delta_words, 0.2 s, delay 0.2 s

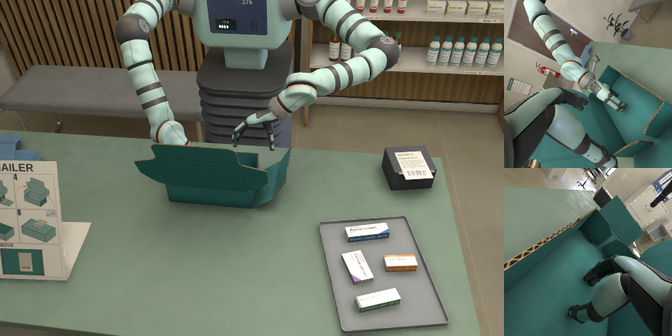R -167 952 1006, 0 100 -4, 97 -1 -25, 45, tips 13 11 105, 18 68 106, 4 68 105. L -26 792 981, -16 96 -22, 98 14 -12, 81, tips 13 10 103, 18 -89 104, 3 -88 105. Base. Camera 967, -3 67 75, 100 4 0

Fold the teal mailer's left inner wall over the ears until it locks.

R down 13 tipaway 0 close 15t504509499i500500500 L right 34 down 6 near 4 tipleft 1 close 8t500488501i500507501m500507500 B500500500
